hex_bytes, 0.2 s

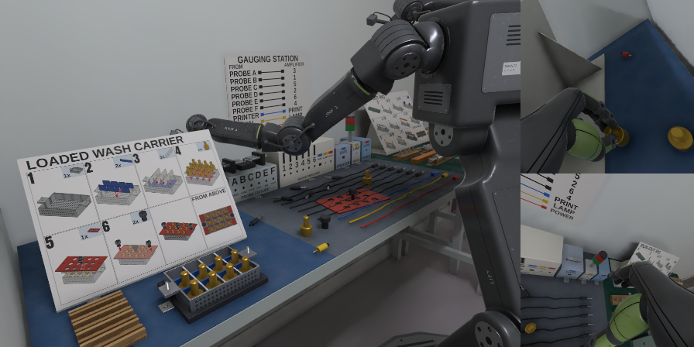R 412 31 1159, 0 100 0, -15 0 99, 96, tips 15 -12 123, 21 106 124, 4 106 125, -13 107 122, -28 104 102. L -273 327 896, -4 100 -5, 59 6 80, 5, tips 15 -37 123, 24 -55 125, 6 -59 125, -10 -40 61, -21 -39 55. Base. Camera 394, -2 29 96, 100 6 0

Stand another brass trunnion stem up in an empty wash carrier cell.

8008008008008008000008008008008008008008008008008008008008008008007E785265081B8078ABFFF8027E27FF8008008008008008008028027E17F87FF7EF800800800
